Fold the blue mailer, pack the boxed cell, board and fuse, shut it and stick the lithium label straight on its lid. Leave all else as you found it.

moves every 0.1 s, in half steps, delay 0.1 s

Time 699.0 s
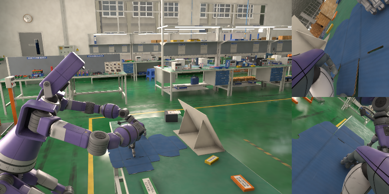C514 R475667567500600503470497595096t516489623i521606624m504606625r487607622e442612485 L489668629534592517426516565030t516484607i516423607m506456574r490460566e385618652

Rm499496502 L504468476491504489500
L506466471489506487500
Rm499497502 L508468465487506486500e495498505
L512472458489504489500
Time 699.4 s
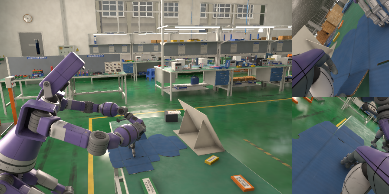C514 R475667567500600503470497595096t516489623i521606624m504606625r487607622e442612485 L490660625543590509431526567030t516484607i516423607m506456574r490460566e382617654

Rt498503500 L517482447493504494500
L519494437
Rt498503500m500497502 L524502434
R499528496 L524504434t501501499
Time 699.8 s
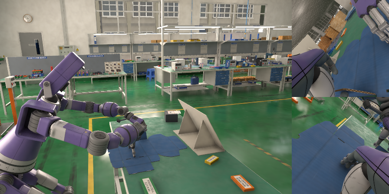C514 R475667567500600502471498596096t516490623i521606624m504607625r487607622e442612485 L493655614546588505433532568028t520483606i516423607m506456574r490460566e385617652

L524518434t500501499
Rm499495502 L523532438t499501499
Rm499495502 L519548445t498502499
Rm499495503 L513550460t497502500
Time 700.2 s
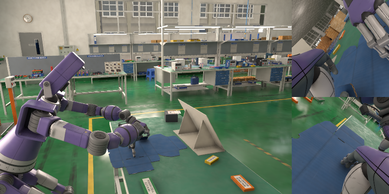C514 R475667567500600503471498596096t516490622i521606624m504607625r487607622e442612485 L497660600547588504433532567028t520483606i516423607m506456574r490460566e392621645

L508530479t497502500
L504498501
L499454520t498502499e496472524
L493424531
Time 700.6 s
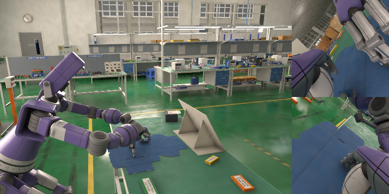C514 R475667567500600503471497596096t516489622i521606624m504607626r487607622e442612485 L498663597547588505433532567029t517484607i516423607m506456574r490460566e394624641

Rt497503501m499495502 L492412535t499501500
L476428533499502502500t501500500
L441472525502504507500
L409504523504508509500
